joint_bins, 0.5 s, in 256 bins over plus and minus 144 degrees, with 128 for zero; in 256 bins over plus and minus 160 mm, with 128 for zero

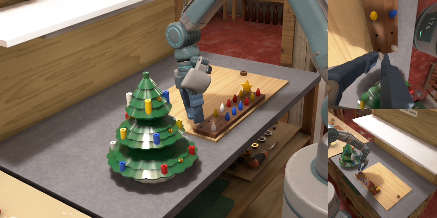R joints -11 26 112 6 56 -72, 453 108 59, -26 4 -97, -95 18 26, 12. Torso joints 163. Camera -447 891 690, 72 -53 -45, -61 -79 -6

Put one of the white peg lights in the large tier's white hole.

124 130 116 135 139 136 27 128
